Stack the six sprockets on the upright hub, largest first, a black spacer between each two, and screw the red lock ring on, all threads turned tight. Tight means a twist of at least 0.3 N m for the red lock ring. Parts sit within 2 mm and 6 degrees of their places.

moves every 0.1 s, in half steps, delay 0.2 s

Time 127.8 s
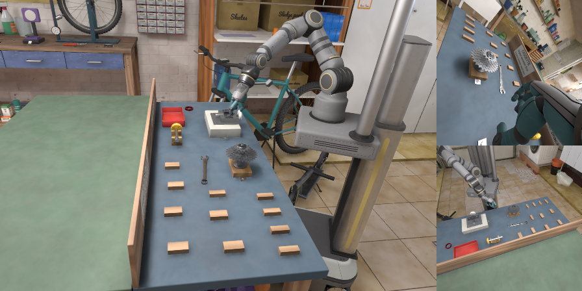C529 R524610515494600502438498421030t513510591i513569591m505537562e598532581

B504491500
B504491500
B504491499
B504491499
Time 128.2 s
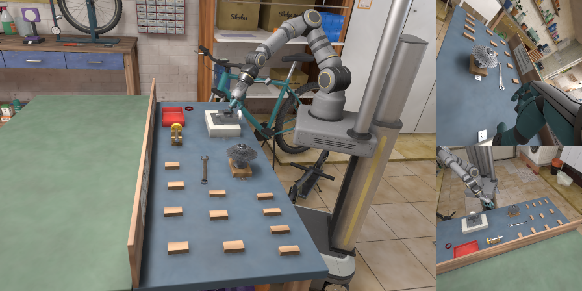C529 R524610520494600501438498421030t513510591i513569591m505537562e597532585

B504492500
B503493500
B503494500
B502495500
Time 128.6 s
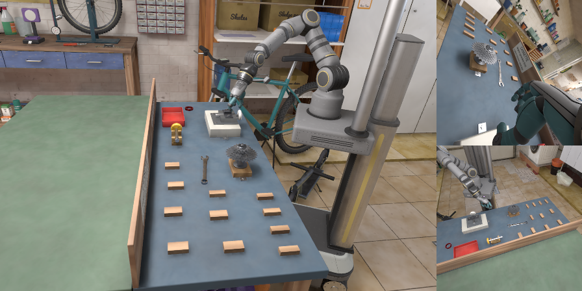C529 R523610524494600501438498421030t513510591i513569591m505537562e597532589

B502495500
B502496500
B501497500
B501498500
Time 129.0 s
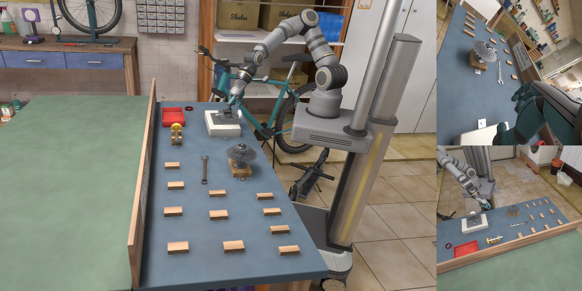C529 R523610526494600502438498421030t513510591i513569591m505537562e597532591

hold
hold
hold
hold
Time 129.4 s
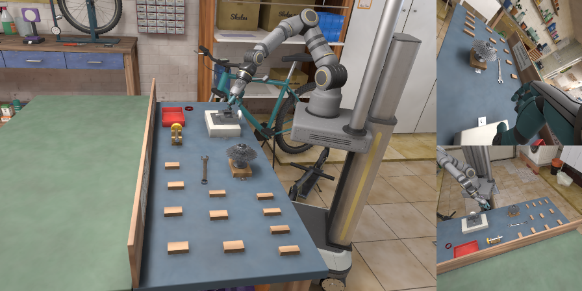C529 R523610527494600501438498421030t513510591i513569591m505537562e596532592

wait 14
R495488509500502500500
R485478523500504500500
R467472548500510500500
R450474577498516499500
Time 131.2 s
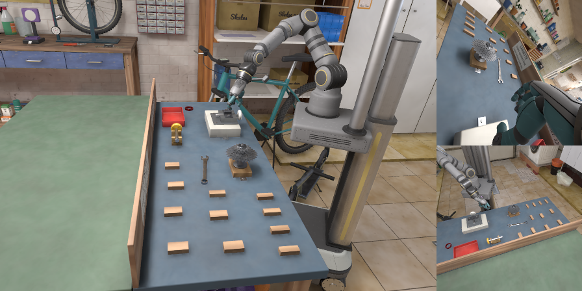C529 R522609527494600502438498422030t513510591i513569591m505537562e597532592

R435480599499524498500
R424486613499528498500
R420494620499532498500
R418500622499534498500
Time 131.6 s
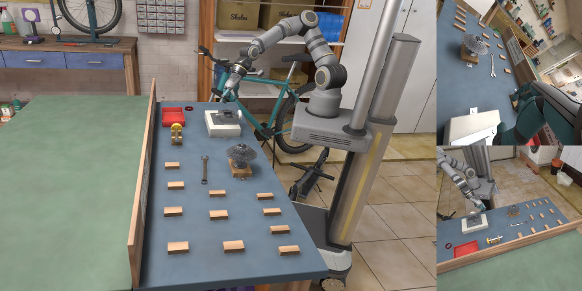C529 R515605538495600501431498427030t513510591i513569591m505537562e597535596

R417506623498538499500
R417512623500540500500
R420518622500540500500
R420524622501540498500
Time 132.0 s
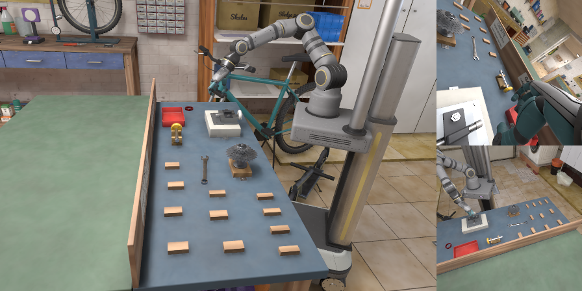C529 R502605557497600501419498441030t513510591i513569591m505537562e594539598

R420532620499540498500e455546505
R421540618499540498500e451554504
R423550617498540499500
R427560612500538500500
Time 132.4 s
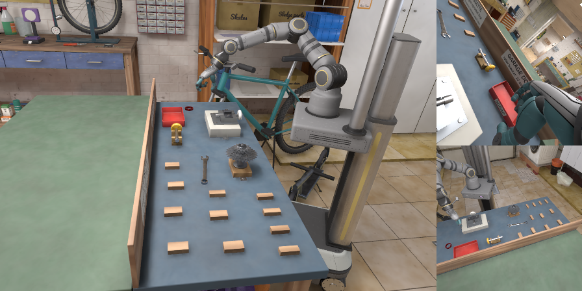C529 R489609575498600501409499459030t513510591i513569591m505537562e587545599

R429574604500536500500
R436588594500534500500
R448602576500530500500
R461608559500528500500
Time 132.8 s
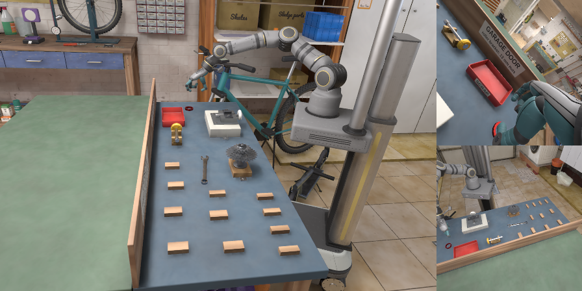C529 R478619592499600500402499478030t513510591i513569591m505537562e578556598

R475598536500520500500
R486580519502514501500
R493550508
hold
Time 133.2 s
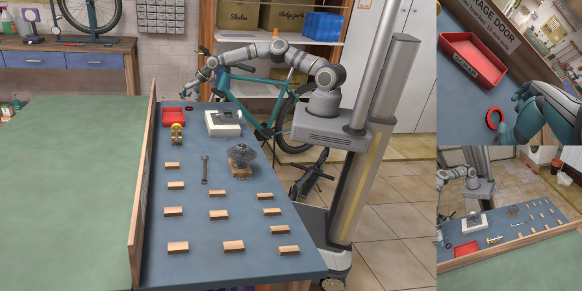C529 R472634601500600499400500492030t513510591i513569591m505537562e572567595

R499510502500502500500
hold
hold
hold
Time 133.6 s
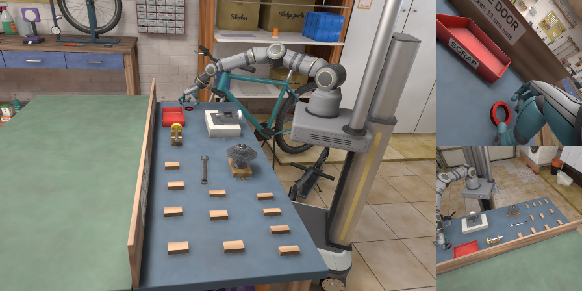C529 R471639602500600500400500494030t513510591i513568591m505537562e571569595

hold
hold
R502498501
R502496501
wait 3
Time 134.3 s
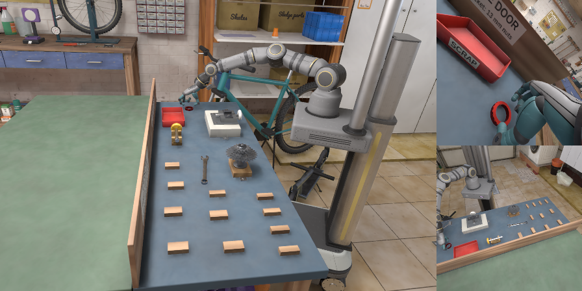C529 R471639602500600500400500494030t513510591i513568591m505537562e572569595

R500508500
R500516500
R500524500
R500522500
R500520500
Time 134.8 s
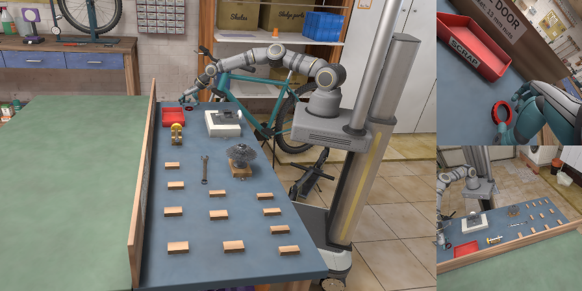C529 R471641602500600500400500495030t513510591i513569591m505537562e571570595

R500516500
hold
hold
hold
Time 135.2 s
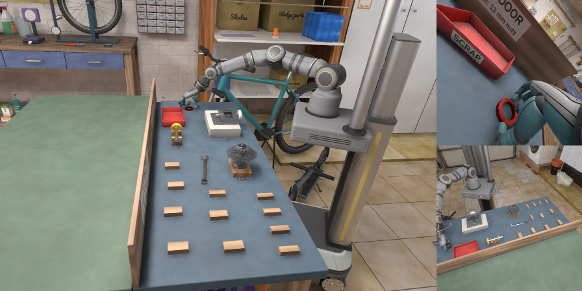C529 R471644602500600500400500494030t513510591i513569591m505537562e571572595

hold
Rt500502500i500497500
Rt501508500i501492500
Rt502512500i502488500
Rt501506500i500499500
Rt500502499i500498498m500500499
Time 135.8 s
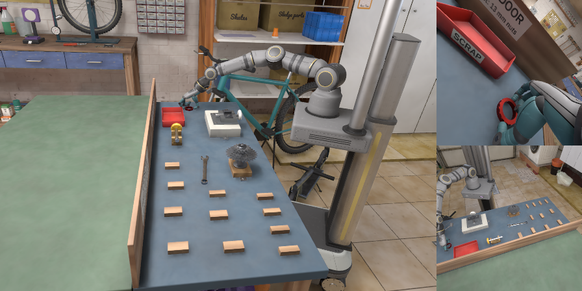C529 R471644602500600500400500494024t513513591i513564592m505537562e571572595

Rt500505498i501494497m500500497
Rt500506498i501491497
Rt500507499i501491498m500500497
Rt500509498i501491498m500500497
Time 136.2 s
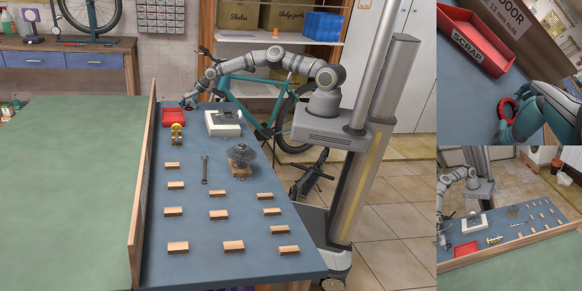C529 R471644602500600500400500494023t513515591i514564591m505537561e571572595

hold
R499496502t501509498m500500497
R499484502
R500466500
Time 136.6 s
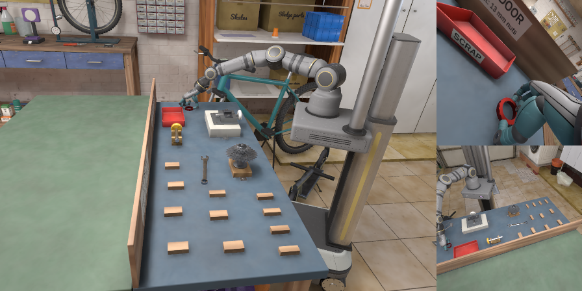C529 R471644602500600500400500494023t513515591i513564591m505537557e571572595

R502446499500498500500m500500498
R504426493500494500500
R512406474500488500500e522446511
R520392454500482500500m500501498
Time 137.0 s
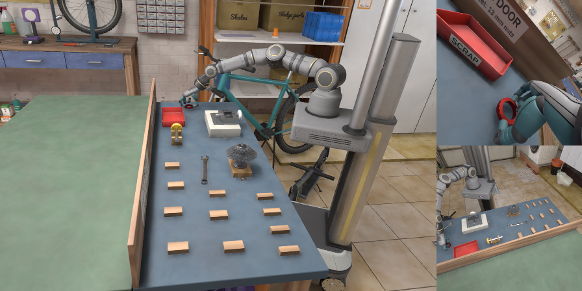C529 R471639602500600500400500494023t513515591i513564591m505537555e572568595

R530390428500476500500
R538398407500472500500
R546416388500468500500
R551430378501468498500
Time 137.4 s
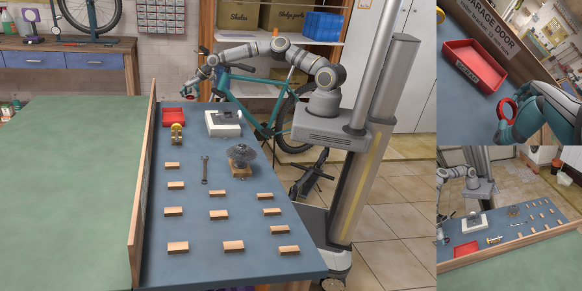C529 R474623594500600500401500485023t513515591i513564591m505538553e577557596

R555444370501466498500
R557454365499464498500
R558464363498462499500
R558472361498462499500
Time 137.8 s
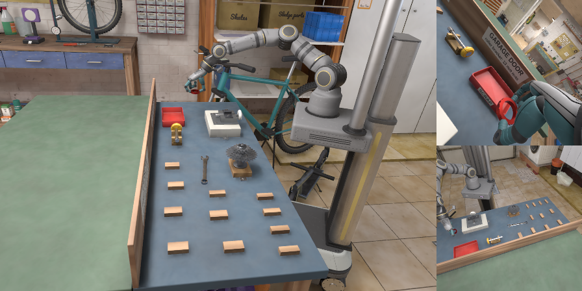C529 R482612576500600501405500468023t513515591i513564591m505538553e582546594

R559478359498462499500e512474487
R559482359500460500500
R559486359500460500500
R557490358500460500500
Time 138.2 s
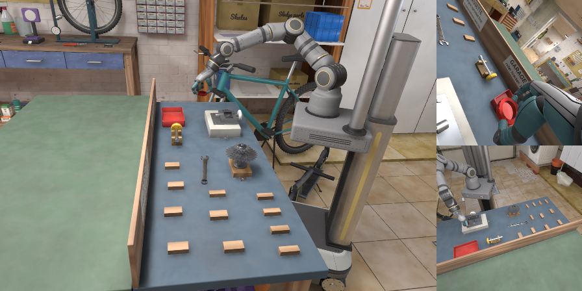C529 R491608554500600500414500450023t513515591i513564591m505538553e585541592

R557494358498460499500
R557498358499460498500
R558500361499460498500
R559504359500460500500
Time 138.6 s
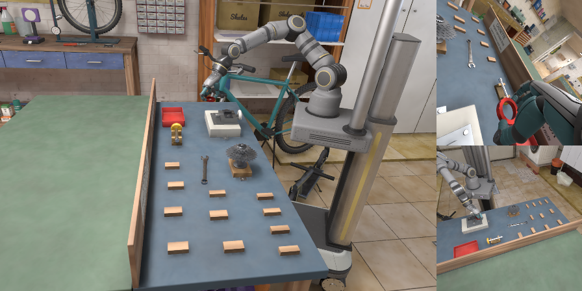C529 R500606532499600500426500433023t513515591i513564591m505538553e583539588

R558506361500462500500
R559508359500462500500e464512454
R558512361498464499500
R558514361498466499500
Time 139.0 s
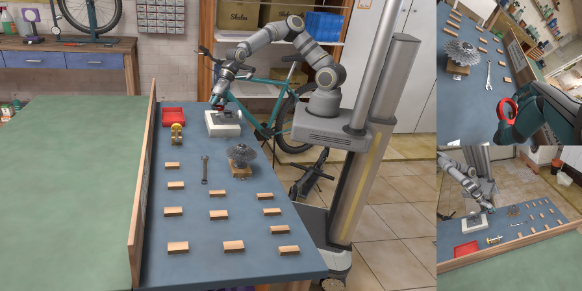C529 R509607511500600501442500419023t513515591i513564591m505538553e579539581

R558516361498468499500
R558520361500470500500
R555524366500472500500
R551530378500476500500
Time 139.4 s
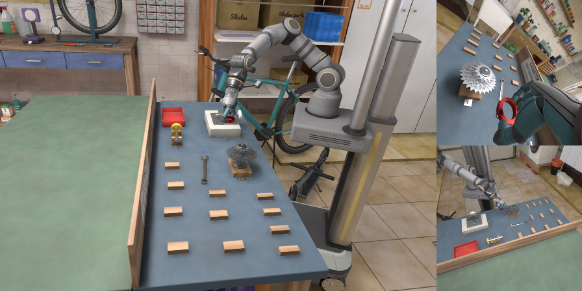C529 R518609489500600500457500410023t513515591i513564591m505538553e573541571

R541534406498482499500
R528532433498488499500
R517524463
hold
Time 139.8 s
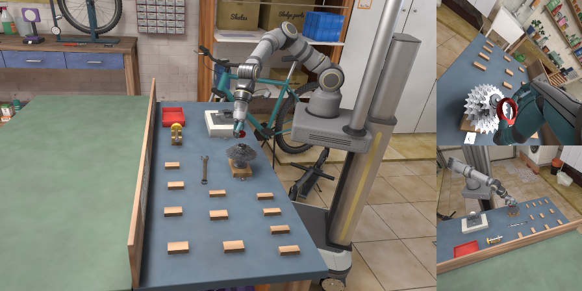C529 R525614471500600501469501405023t513515591i513564591m505538553e568545561

R503504497499498502500
hold
hold
hold
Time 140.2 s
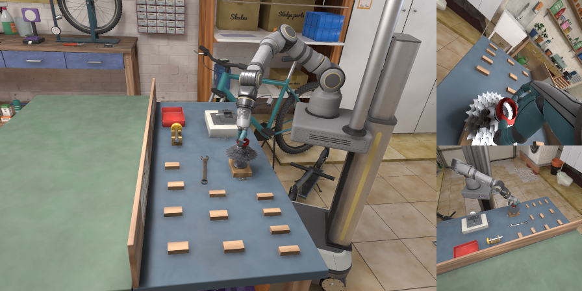C529 R527617467500600500471500404023t513515591i513564591m505538553e568545559

hold
hold
R499498504
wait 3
R499504502501500498500
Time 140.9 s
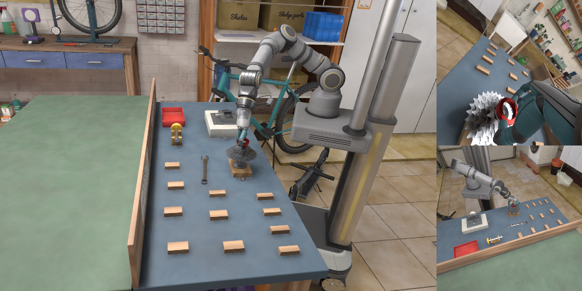C529 R527617468500600500471500404023t513515591i513564591m505538553e568545559

R500510500499500496500
R500514500
R499514502499502496500
R499512502
R499510502501506498500
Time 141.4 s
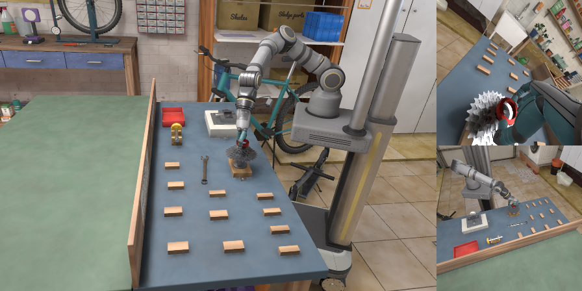C529 R527618468501600500471500404023t513515591i513564591m505538553e567547559

R501508502501532498500
R501506502502562501500
R503504503502596501500e591394398
R503500505502618501500
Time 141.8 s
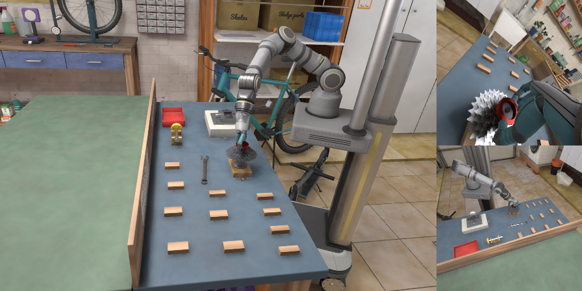C529 R527620468503600500464501407023t513515591i513564591m505538553e569543556

R501496504498630501500
R498492506497636503500
R499492504496638505500
R499492504498630506500
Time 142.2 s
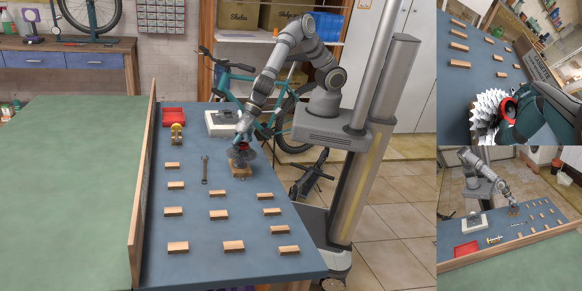C529 R527621468504600500418504443022t512516590i514564590m505538553e585530536

R499492504500596506500
R501494504501558504500
hold
hold
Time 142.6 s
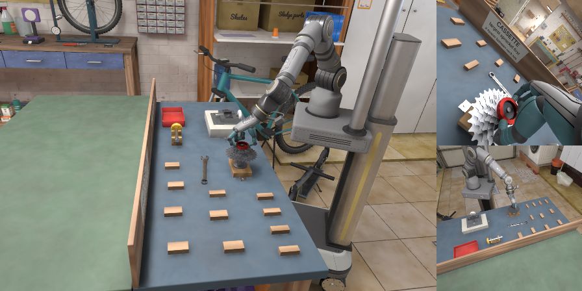C529 R527620468501600498400501502023t513515591i514563591m505538553e591532525

hold
hold
R499494502t500507498i501494499
R499490502t500502500i500498500
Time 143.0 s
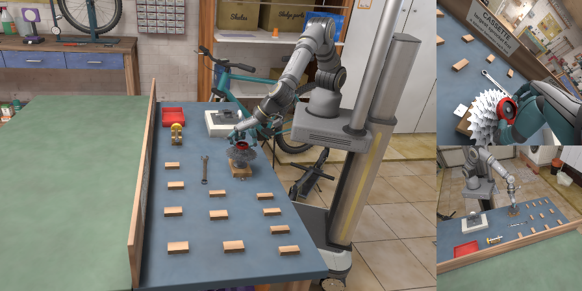C529 R527620468500600498400500509023t514515591i514563591m505538553e591532525

R499478502502500501500t500499500i500501500
R500468500504494501500t500499500
R500472500504462501500t500498499i500501499
R500484500502424499500t499497500i499504500m500500501
R501492502501394498500t499491504i499509505m500499504
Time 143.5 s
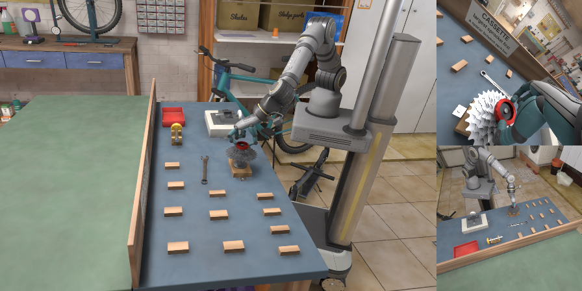C529 R527617468500600499400500508025t514514591i514564591m505538553e592531526

R501498502501378498500t499488509i499514512m500500505
R501500502500372500500t500487512i500510513m500500505
R500500500499370502500t502491509m500500505e402540625
R498498501498370501500i501503503m500499504
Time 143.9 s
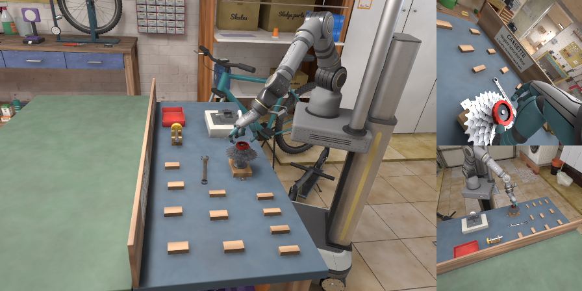C529 R527616468502600501410502456041t513504598i512577600m505538557e588528536

R496490501494370500500t499499502i500502501m500499503
R493482502492370500500m500499502
R491480503492370500500t499500500
R493486504492370498500
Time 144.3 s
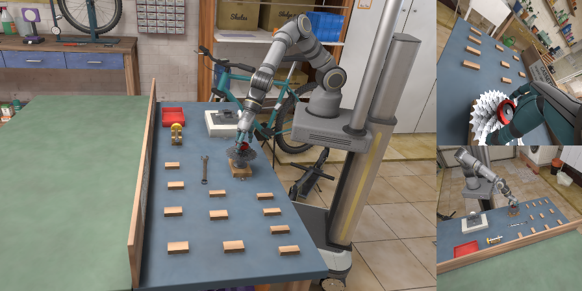C529 R528618467501600504458504409050t513497605i513582605m505537561e570542555

R496494507494376498500
R495500515497406497500
R491504524
R472504531
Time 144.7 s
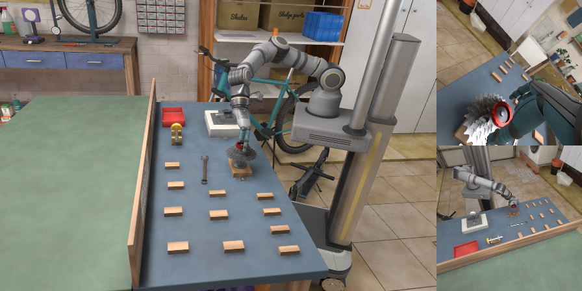C529 R527616467500600501523501403049t513497605i513582606m505536562e560562556

R454502534
R449500539
R456500543
R474500553
